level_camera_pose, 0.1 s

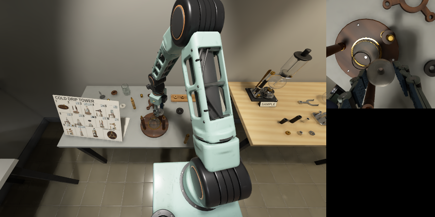R -26 698 476, 1 100 0, 50 -1 87, 53. Base. Camera 1575, 0 82 58, 100 0 0
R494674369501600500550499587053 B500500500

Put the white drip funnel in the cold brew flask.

R486676365500600499548501588047
